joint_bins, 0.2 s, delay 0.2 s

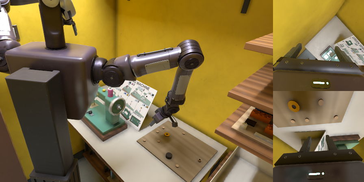R joints 2 112 -65 114 1 19 -125, 299 -429 116, 33 39 -86, -76 65 0, 48. L joints 147 27 -129 79 -74 33 137, 601 213 554, 39 -1 -92, -1 -100 0, 110. Torso joints 808. Base. Camera -601 -372 822, 87 7 -48, 11 -99 6

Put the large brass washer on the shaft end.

117 115 160 114 81 113 123 110 128 128 128 128 128 128 128 255 128 128 128 128
